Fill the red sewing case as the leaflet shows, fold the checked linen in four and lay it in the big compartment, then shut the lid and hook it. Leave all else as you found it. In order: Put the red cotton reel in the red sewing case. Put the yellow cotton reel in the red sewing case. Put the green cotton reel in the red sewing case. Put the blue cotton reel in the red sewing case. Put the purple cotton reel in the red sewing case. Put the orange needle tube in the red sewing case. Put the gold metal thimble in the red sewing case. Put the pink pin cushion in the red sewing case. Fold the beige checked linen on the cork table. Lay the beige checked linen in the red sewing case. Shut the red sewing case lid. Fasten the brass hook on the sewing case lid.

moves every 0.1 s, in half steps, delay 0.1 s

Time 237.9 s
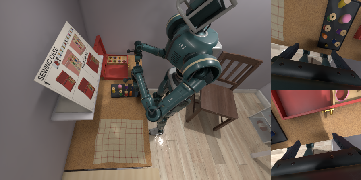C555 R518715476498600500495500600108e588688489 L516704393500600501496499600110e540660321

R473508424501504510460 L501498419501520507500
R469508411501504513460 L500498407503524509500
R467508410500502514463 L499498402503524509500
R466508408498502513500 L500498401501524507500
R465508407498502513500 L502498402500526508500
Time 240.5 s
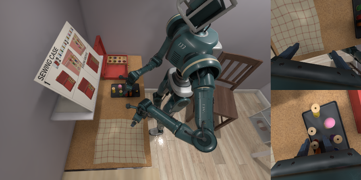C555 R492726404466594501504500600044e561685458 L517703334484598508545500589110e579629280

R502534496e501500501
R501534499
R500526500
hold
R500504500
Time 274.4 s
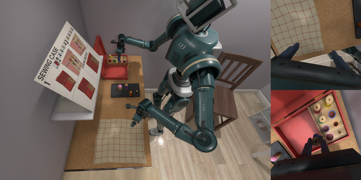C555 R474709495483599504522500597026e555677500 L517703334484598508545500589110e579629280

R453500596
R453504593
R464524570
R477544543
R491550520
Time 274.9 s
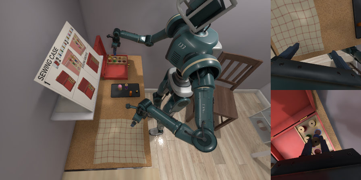C555 R462712518484599503523501597026e546668506 L517703334484598508545500589110e579629280

R498540504
R500524497
R500510497
hold
hold
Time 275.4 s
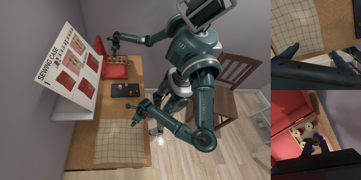C555 R461719519483598504523500597026e545668505 L517703334485598508545500589110e579629280

hold
R500502500
R500508500
R501510499
R501512499
R500512500
R500512500
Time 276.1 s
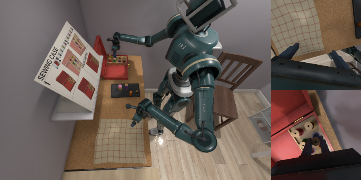C555 R462721519483598504523500597026e545668505 L517703334485598508545500589110e579629280

R500510500
R501510499
R500512500
R500512500
R500510500
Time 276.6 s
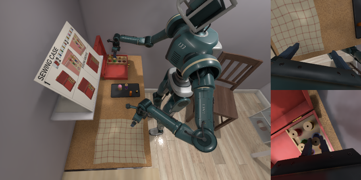C555 R462724519483599504523500597026e545669504 L517703334485598508545500589110e579629280

R500512500
R500512500
R500508500
R500506500
hold
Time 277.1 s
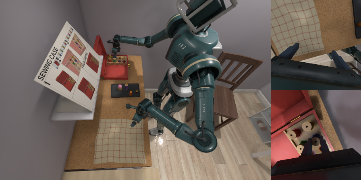C555 R462727519483598504523500597026e545669504 L517703334484598508545500589110e579629280

R500500500
hold
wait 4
R500500500500500500510
hold
hold
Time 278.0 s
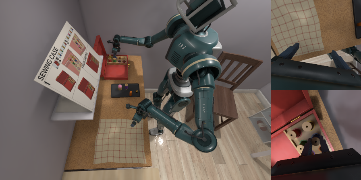C555 R462727519483598504523500597028e545669504 L517703334485598508545500589110e579629280

hold
R500496500
R500482500
R504464496
R518454475
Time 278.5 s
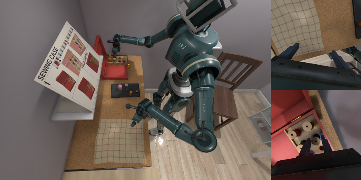C555 R462725519483598504523500597036e545669504 L517703334485598508545500589110e579629280

R531454449
R545472425
R552492410500500500508
R551502403
R546502400
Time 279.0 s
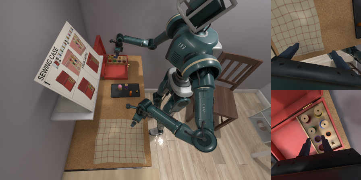C555 R471716504483598504523500597041e555675503 L517703334485598508545500589110e579629280

R539502395
R533502395499498499500
R529502393
R527500392
R527500392
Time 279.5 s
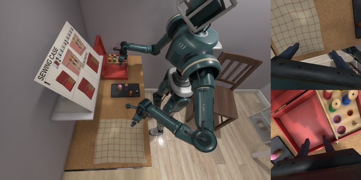C555 R482717476483598504522500598044e561682493 L517703334485598508545500589110e579629280

R529500393
R527500395
R526500393500498500500
R526500393
R526500396
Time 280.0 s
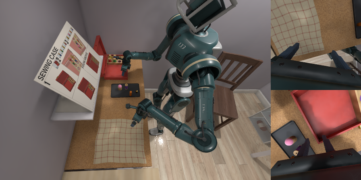C555 R489717447483598504522500598044e562686477 L517703334485598508545500589110e579629280

R526500399
R523504410
R516514441
R507520472
R502516490
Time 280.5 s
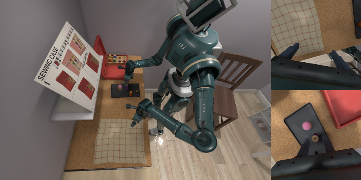C555 R496719422483599504522499598044e562686463 L517703334485598508545500589110e579629280

hold
R500502500
hold
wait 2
R500508500
R501516501
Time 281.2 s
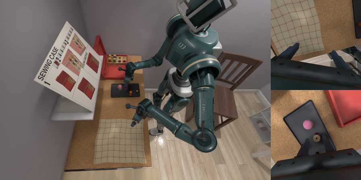C555 R496721421483599504521500598044e563687462 L517703334485598508545500589110e579629280

R500526503
R500532503501498501500
R499528501
R499520501499500501500
R500510500
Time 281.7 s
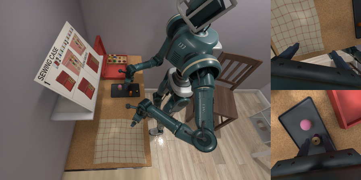C555 R496727422483598504521499598044e564687463 L517703334485598508545500589110e579629280

R500504500
hold
R500500500500500500460
R501500501500500500460
R501500501500500500460
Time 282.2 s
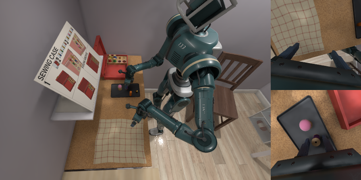C555 R496729422482598503521500598038e565687463 L517703334485598508545500589110e579629280

R500500500500500500466
hold
hold
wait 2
R500484500
R500466500
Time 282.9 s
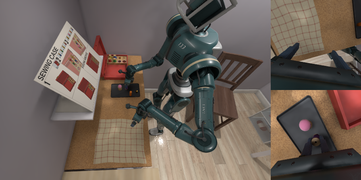C555 R496729422482598503521500598026e565687463 L517703334485598508545500589110e579629280

R500438500
R498420504
R492422524501498499500
R487440551501496499500e474492530
R481466576500494500500
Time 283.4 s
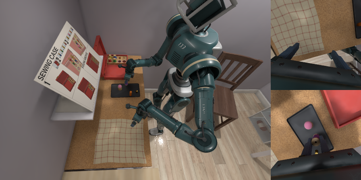C555 R495713424482598503520500598026e561686463 L517703334484598508545500589110e579629280

R477492593500492500500
R476502600500492500500
R474502598501492499500
R476502597501492499500
R476502600500492500500
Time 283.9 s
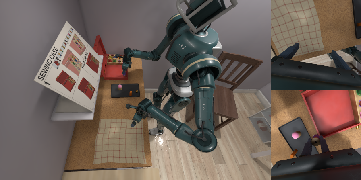C555 R489708448482598502513500599026e559685479 L517703334485598508545500589110e579629280

R477502598500492500500
R476502597500494500500
R474500598500494500500
R476500600500492500500
R477500598500492500500
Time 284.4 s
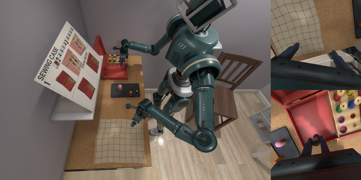C555 R482708475483598501506500600026e559681494 L517703334485598508545500589110e579629280

R476502597501492501500
R474504595501492501500
R477508590500492500500
R485528566
R492546538
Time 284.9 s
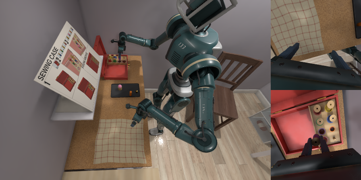C555 R475709501483598499498500600026e558675506 L517703334484598508545500589110e579629280

R497546514503498500500
R500536503
R501522499500500500500
hold
hold
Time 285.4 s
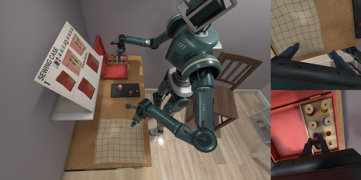C555 R474719506483598500497500600026e558675506 L517703334485598508545500589110e579629280

hold
R500502500
R500508500
R501512499
R501512499
R500510500
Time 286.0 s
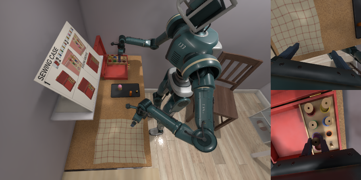C555 R474721506483598500497500600026e559675506 L517703334485598508545500589110e579629280

R500512500
R500512500
R500510500
R500510500
R500512500
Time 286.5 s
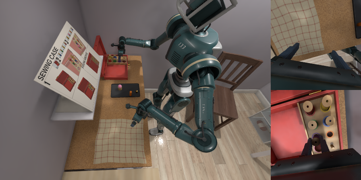C555 R474724506483598500497500600026e559676505 L517703334485598508545500589110e579629280

R500512500
R500510500
R499510499
R499512499
R500510500
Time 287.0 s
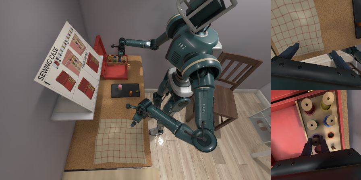C555 R474727506483598500497500600026e559676505 L517703334484598508545500589110e579629280

R500500500
hold
hold
hold
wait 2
R500498500500500500510
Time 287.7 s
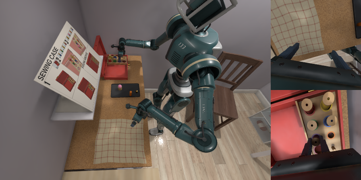C555 R474727505483598500497500600026e559676505 L517703334485598508545500589110e579629280

hold
hold
hold
R500496500
R500482500
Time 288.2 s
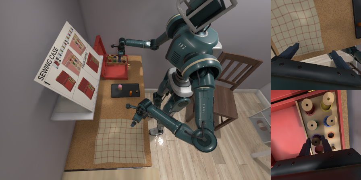C555 R474727505483598500497500600036e559676505 L517703334485598508545500589110e579629280

R504466493
R515454475
R528456454
R539472430500502500500
R547492415
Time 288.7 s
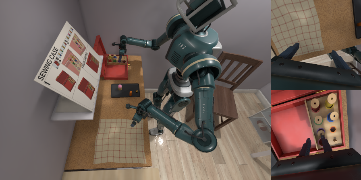C555 R479717498482598500497499600036e561677505 L517703334485598508545500589110e579629280

R547500407499502499500
R543500405
R536500403500502500500
R530500400500502500500
R524500400
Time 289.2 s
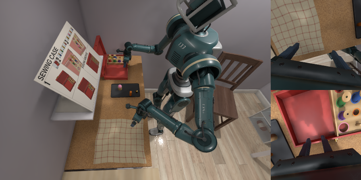C555 R490717473482598500499500600036e568683497 L517703334485598508545500589110e579629280

R523500399499502499500
R523500399
R522500400500502500500
R522500400
R522500397
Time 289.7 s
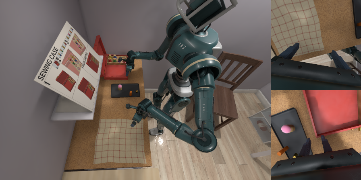C555 R497717445483598500501500600036e568687482 L517703334485598508545500589110e579629280

R522498400500502500500
R522498400
R523500399
R522500400499502501500e486494450
R520500404e474490464
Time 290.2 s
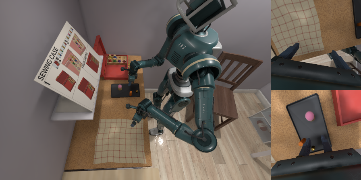C555 R503717417483599501503500600036e567688464 L517703334485598508545500589110e579629280

R518504420e471488475
R511516451e481492488
R505522479499500499500e487496504
R502514496e487498512
R500506500e488498511
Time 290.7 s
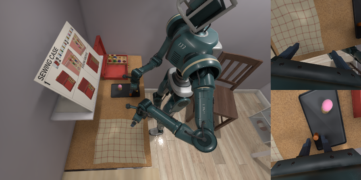C555 R506720403483599501504500600036e561685459 L517703334484598508545500589110e579629280

Re494498505
hold
hold
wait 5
R500508500
R500518500
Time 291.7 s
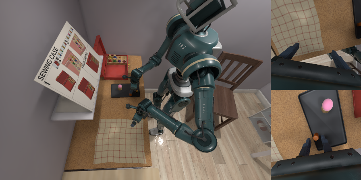C555 R506721403483599500504500600036e560685460 L517703334485598508545500589110e579629280

R500528500
R497532500
R497528500
R499520499501500501500
R499510499
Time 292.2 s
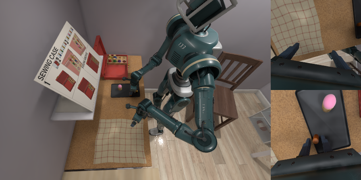C555 R506727403483599500504500600036e561686461 L517703334485598508545500589110e579629280

hold
hold
R500500500500500500465
hold
hold
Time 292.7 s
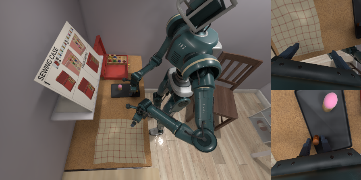C555 R506729403482598501504500600029e561686461 L517703334485598508545500589110e579629280

hold
hold
hold
R500482500
R500460500
R499432501
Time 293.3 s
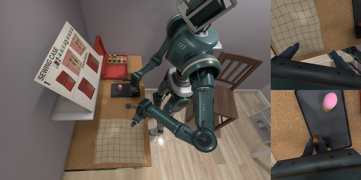C555 R506727403482598501504500600019e561686461 L517703334485598508545500589110e579629280

R497414508
R490426536
R482452569
R474480593
R473496602499498499500e498500576
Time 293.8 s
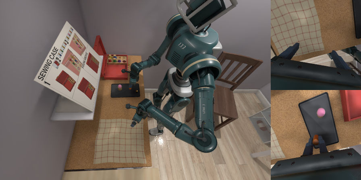C555 R504709410482598501504500600019e557685464 L517703334485598508545500589110e579629280

R473502605
R473502605
R473502605501498499500
R473502605
R473502605
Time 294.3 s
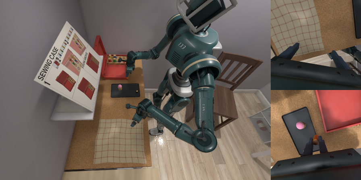C555 R496709439483599500502501600019e558684484 L517703334484598508545500589110e579629280

R473502605501498501500
R473502605
R473502605
R473502605500500500500
R473502605500498500500
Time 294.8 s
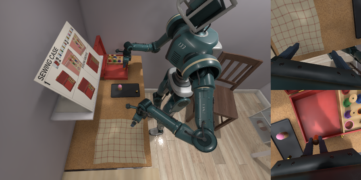C555 R488709467483598500500500600019e561679501 L517703334484598508545500589110e579629280

R473502605
R473502605
R473500605500498500500
R473502605
R473502605
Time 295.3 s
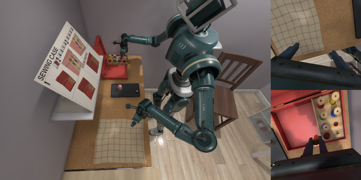C555 R481709496483599499499500600019e562672513 L517703334484598508545500589110e579629280

R473506600
R481524573501498501500
R490546545
R495548521
R498538504
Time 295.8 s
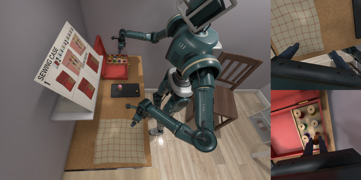C555 R475715519483598499498500600019e559667518 L517703334484598508545500589110e579629280

R500524500
hold
R501502499
hold
R500500500499500499500
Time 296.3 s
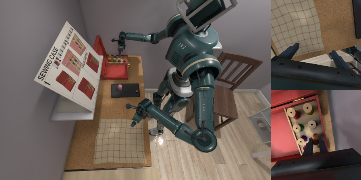C555 R474720519482598500498500600019e559668517 L517703334485598508545500589110e579629280

hold
hold
hold
R499504499
R499508499
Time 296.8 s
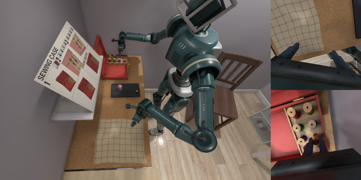C555 R474720519483599499498500600019e559668517 L517703334485598508545500589110e579629280

R499512499
R499512499
R497512500
R499512501
R500510500
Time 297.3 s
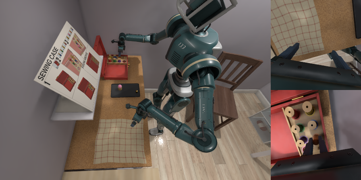C555 R474724519483599499498500600019e558669515 L517703334485598508545500589110e579629280

R501512499
R501512499
R500512500
R500510500
hold
